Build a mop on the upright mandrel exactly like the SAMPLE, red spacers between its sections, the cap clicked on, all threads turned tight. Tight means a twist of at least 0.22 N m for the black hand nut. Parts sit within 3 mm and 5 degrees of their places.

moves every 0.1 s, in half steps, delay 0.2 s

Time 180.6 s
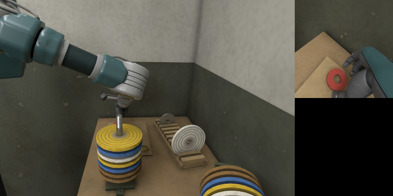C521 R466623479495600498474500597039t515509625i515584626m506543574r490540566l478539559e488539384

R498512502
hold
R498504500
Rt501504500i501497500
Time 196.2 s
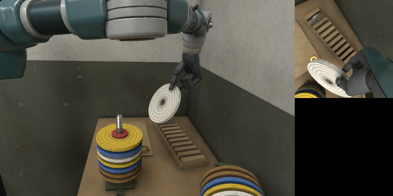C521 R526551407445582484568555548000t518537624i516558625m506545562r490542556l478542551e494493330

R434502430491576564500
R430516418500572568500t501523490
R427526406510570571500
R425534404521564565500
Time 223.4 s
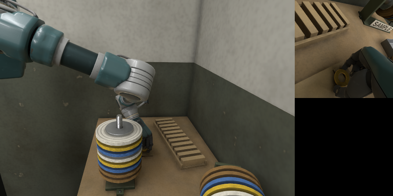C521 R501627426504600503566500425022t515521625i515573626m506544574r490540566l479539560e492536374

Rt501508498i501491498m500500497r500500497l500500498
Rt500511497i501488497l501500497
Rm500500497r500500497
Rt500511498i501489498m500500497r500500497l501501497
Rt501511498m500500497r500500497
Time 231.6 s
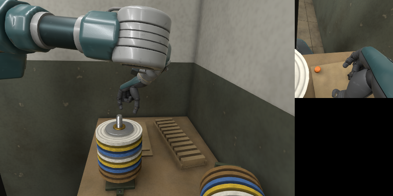C521 R485578420496599491417502556035t515512624i515582625m506544574r490540566l478539559e497506337

R479580595508500496500
R479576599508500496500
R479572599508498496500e487554595
R481572597508498496500e479554593
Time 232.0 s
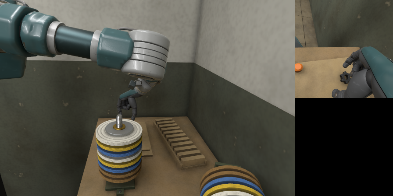C521 R481594439497600494417501555035t515512624i515582625m506544574r490541566l478539560e499516356

R484572581506498496500e474554581
R487570561506498496500e472550567
R490556536e478538543
R495538516
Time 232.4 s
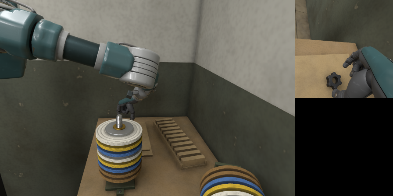C521 R478609458499600498416500554035t515512624i515582625m506544574r490541566l478539560e495527375

R498518504
hold
R498500500
hold
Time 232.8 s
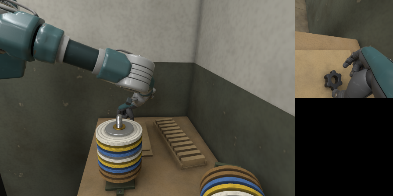C521 R477618463500600500416500554035t515512624i515582625m506544574r490541566l478539560e492533381

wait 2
R498510500
R496522500500498500500
R494530500500496500500
R496528500
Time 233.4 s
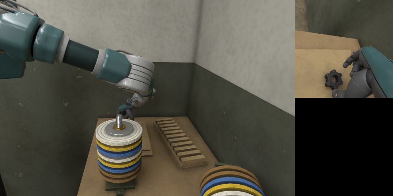C521 R477619463500600500416500554035t515512624i515582625m506544574r490541566l478539560e491533381

R496524500
R498520500
R498514500
R500508502
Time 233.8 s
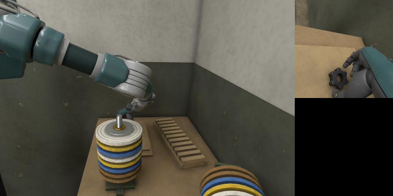C521 R477625463500600500415500552035t515512624i515582625m506544574r490541566l478539560e489537382

R498502502
hold
hold
hold
Rt500505500i500495500
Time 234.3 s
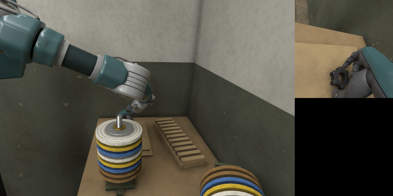C521 R477626463500600500415500552035t515512624i515582625m506544574r490541566l478539560e488539383

hold
Rt500505500i500495500
Rt500504500i500495500
Rt500504500i500495500
Ri500495500
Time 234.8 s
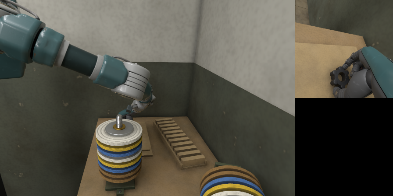C521 R477626463500600500415500552028t516517624i515577625m506544574r490541566l478539560e488539383

Rt500504500i500495500
Ri500495500
Rt500505499i501494499
Rt501516496i502483495m500500497r500500498l501500498
Rt501523494i503477493r500500497
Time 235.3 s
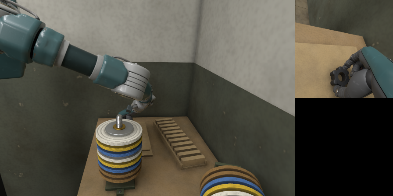C521 R477626463500600500415500552022t516520625i515571626m506544574r490541566l478539560e488539383

Rt501518496i502483495m500500497r500500497l501500497
R496496500t501519496i502482495m500500497r500500497
R496490500m500500497r500500497l501500498
R498480500m500500497r500500497l501500498
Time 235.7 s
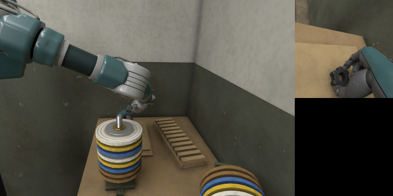C521 R477626463500600500415500552020t515522624i516569625m506544571r490540563l479539557e488539383

R498470500
R500458496m500500497r500501497l500500498e516468493
R499448490e519466483
R504434472m500500497r500501497l500500498e526456463
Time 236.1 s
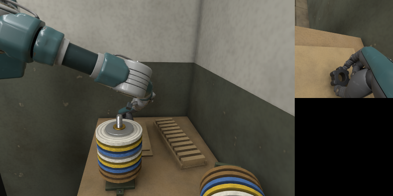C521 R477622463500600500415500552019t515522624i516569625m506544567r490540560l479539555e490537382

R509418444500498500500e532448436
R514410419502498502500e531442406
R517412403502498502500t503523494i503478494m500501499r500501499l500501499e524446393
R518416397502498502500t503527492i503474491e514448391
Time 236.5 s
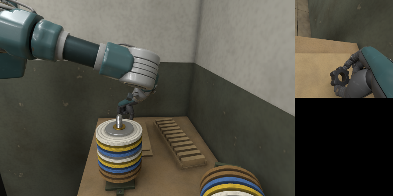C521 R479608455500600501414500552019t515522624i516569625m506544564r490541557l479539552e495527374

R517414399500498502500t503531490i504471489m500501499r499501499l500501499e504450390
R515412401498498504500t503534488i505468487r499501499l500501499e496450396
R515408405t504538485i507464484e489450403
R511406406t504539484i505462482l500501500
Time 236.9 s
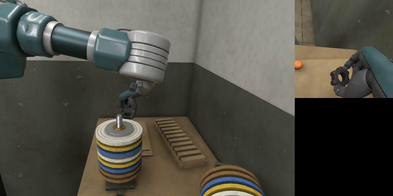C521 R483591435499600502414498551019t516522624i515569625m506545563r490542556l478541551e498516351

R507406406498498500500
R505410402496498498500
R506414398
R503426400496500498500e451472409
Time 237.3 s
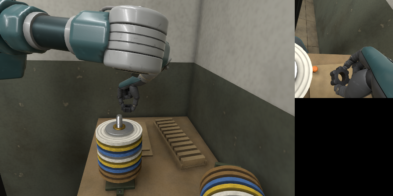C521 R485572415498600502413497550019t516523624i516569625m506545563r490543556l478542551e494507331

R503442402e448478417
R502466420
R501492444498500500500
R502506472
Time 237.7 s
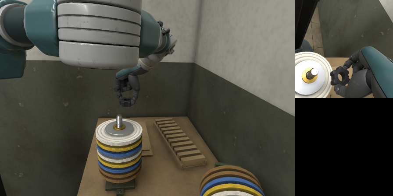C521 R486558395500600501413500550019t516523624i516569625m506545563r490543556l478542551e485501312

R501506490t503531489i504468487
Rt503523493i503476492m500501498r500501499l500501499
Rt502517496i500482495m500501499
hold
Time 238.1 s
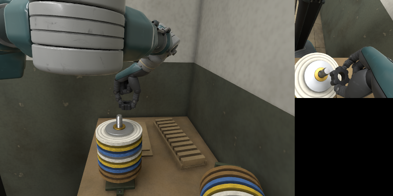C521 R487559390500600500413500550019t516523624i517569626m506545563r490543556l478542551e480501306

R494500500l501499500
R487502489
R479502481
R473504473
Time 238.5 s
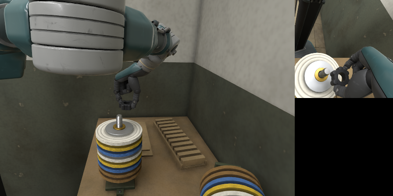C521 R487559389500600500413500550021t516522624i515569625m506546562r490544555l478542550e480501306

R473508475
R481514485
R490516497
R496518506
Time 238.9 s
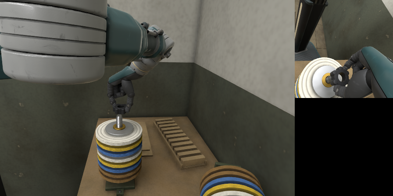C521 R482560384500600500414500550021t516522624i515569625m506546562r490544555l478542550e476502301

R496518506
R496520504
R496520500
R498518500
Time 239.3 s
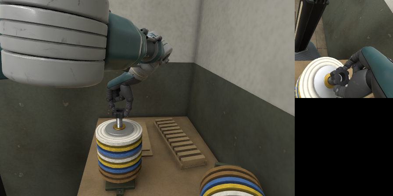C521 R481563385500600500414500550021t516522624i515569625m506546562r490544555l478542550e476503301

R498514500
hold
hold
hold
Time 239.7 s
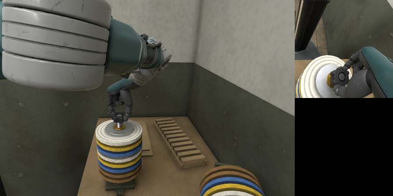C521 R481568384500600500413500550020t516522624i515569625m506546562r490544555l478542550e477504302

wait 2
R498502500
R498504502t500518496m500499501r500500501l500500501
R498508502
R498508502
R498508500
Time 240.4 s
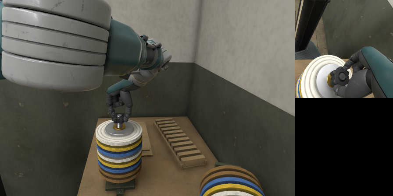C521 R481568384500600500414500550020t516522624i515569625m506546562r490544555l478542550e477504302

R498508500
R498508500
R498498500t500521494i503479493
Rt500524493i504476492
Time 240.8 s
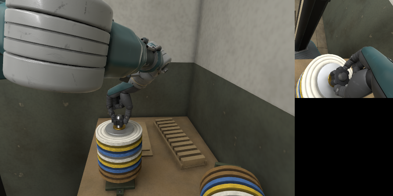C521 R481570384500600500413500550020t516522624i515569625m506545563r490543556l478542551e477504302

Rt501524493
Ri504475492
hold
hold
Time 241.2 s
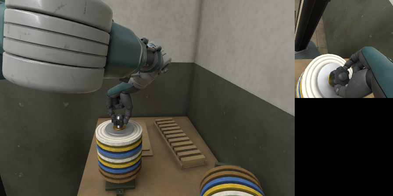C521 R481570384500600500414500550019t516523624i515570625m506545563r490543556l478542551e477504302

R498500502500528498500t501525492i505474491
R498500502500558498500t502530490i506470488
R498500502500574500500t502533488i505466486
R496500500500576500500t505536486i499463483
R496498500500576500500t509538484i494464482
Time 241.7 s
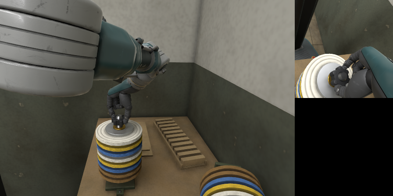C521 R481570385500600500420500560019t515523624i517569625m506545563r490543556l478542551e473504298

R500498504502572498500t513538484
R502498504502546500500
R498498502500520500500
hold
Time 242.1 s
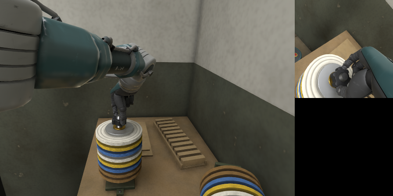C521 R481570384500600500466500594019t512523624i518568625m506545563r490543556l478542551e462504289

R496498502
hold
Rt507539484i505464483
Rt505530490i503471489
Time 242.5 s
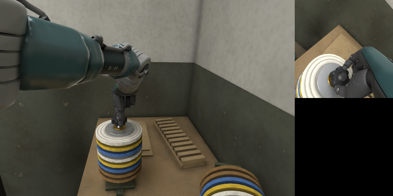C521 R482570384500600500474500597019t515523624i517568625m506545563r490543556l478542551e461504288

Rt501511498i501490498
R498500500t499500500i502500500
R496500500t499499500i502501500
R496502500t499499500i501501500
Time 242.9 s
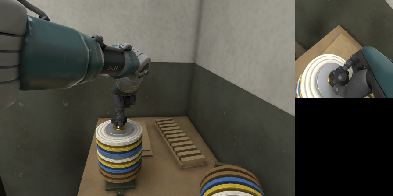C521 R482570384500600500474500597020t517522624i515569625m506545563r490543556l478542551e461504288

R496502500t499498500i500501500
R498502498t499494499i500505500m500499502r500499501l500499501
R504502496t499489500i499513500m500499506r500500503l500500503
R512502495t499492500i499513500m500498507r500499504l501499504
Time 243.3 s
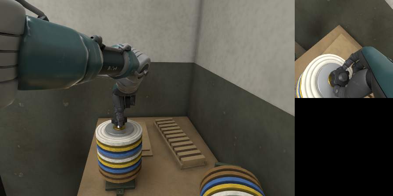C521 R482570384500600500474500597024t516519624i517571625m506545563r490543556l478542551e460504288

R523502491i499506500m500499507r500496505l502497504
R529500486i499500500m500500505r500498506l501498504
R528500469t500501500m500501504l501499504
R522500455500498498500t500501500r500501503
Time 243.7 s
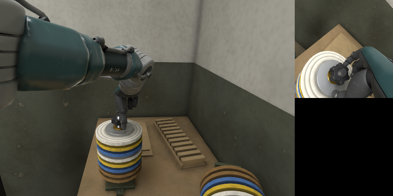C521 R484571383500600500474500597038t515510624i516584626m506543569r490542560l478541555e461504288

R503500446500496498500i500497500r500500502
R483500449500494500500l500500501
R458502464500490502500i502492500
R441502483500488502500i504493500e467502484
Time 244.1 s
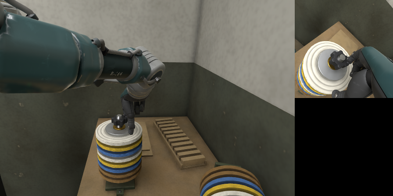C521 R489571377500600500474500596040t515511624i514588625m506544574r490541565l479539559e456504285

R439502511498486500500e490504495
R454504534498484500500i502505500e517504511
R481504551498484500500i501506500
R505504554498484500500i500507501
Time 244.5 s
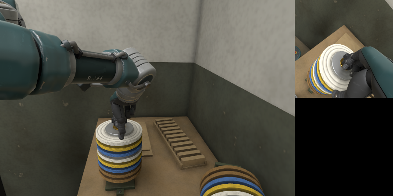C521 R483571370500600502470499595034t515511624i515576625m506544574r490540566l479539560e449504282

R529502548498484500500i500507501
R546500533500482500500i499506500
R553498513500482500500
R553500491500482498500i498501500
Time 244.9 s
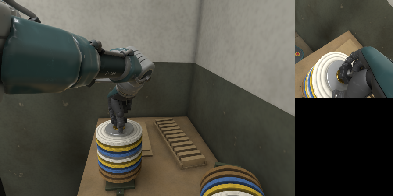C521 R481571380500600500458500591037t515511624i517582626m506544574r490540566l479539560e460505288

R538500470500480498500i498497500
R518500457500478500500i498495500
R492500456500478500500i500492500
R470500460500478500500i503490501
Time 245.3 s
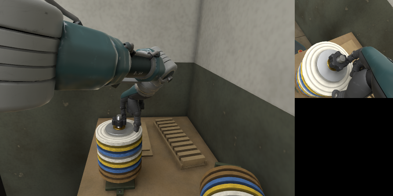C521 R491571379500600500446500584041t515511624i515590625m506544574r490540566l479539560e467505292

R447502477498474500500i503494500
R442502501498474500500i502501500
R452504529498474500500i502505500
R471504549498474500500i501507501e546498533
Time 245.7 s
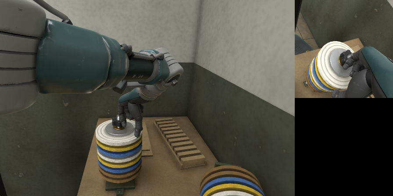C521 R489571372500600501435499576034t515511624i514576625m506544574r490540566l479539560e463505290

R497502560498474500500i500509501e562496547
R519500561500476498500i498508500e563496555
R540500546500478500500i498505500
R549500527500478500500
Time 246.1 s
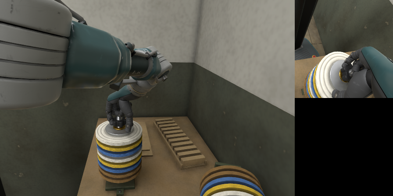C521 R483572378500600500422500563036t515511624i517581626m506544574r490540566l479539560e470505296

R550500501500478500500i498498500
R541500480500478498500i498495500
R522500463500478498500i499492500
R500502454500478500500i501491500
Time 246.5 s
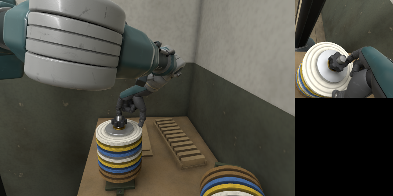C521 R492572385500600500413499549041t515511624i515590625m506544574r490540566l479539560e480505306

R472502454498478500500i503494500
R454504467498478500500
R444504495498478498500i502503500
R447504519498480500500i501505500
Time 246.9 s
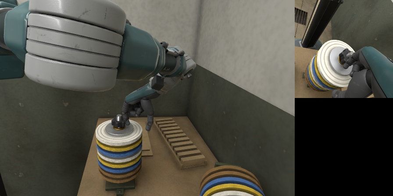C521 R495572377500600501407499536035t515511624i514578625m506544574r490540566l479539560e479505304

R462502542498482500500i500507500
R479500557500484500500i499509500e538496546
R505500562500486498500i498506500
R525500553500488498500
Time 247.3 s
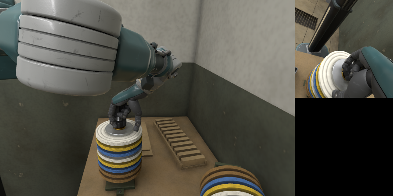C521 R486572378500600500403500523035t515511624i517579625m506544574r490540566l479539560e480506305

R540500532500490500500i498497500
R546500508500492500500i498495501
R541500482500492498500i499493501
R528500461500494498500i501491501
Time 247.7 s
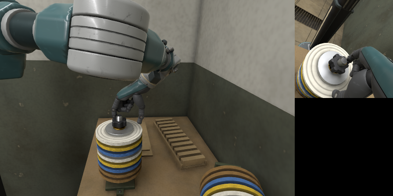C521 R489573389500600500401500513041t515511624i515589625m506544574r490540566l479539560e487505316

R507502448500494500500i502491500
R483504445i502497500
R462504460i502500500
R449502479i502503500
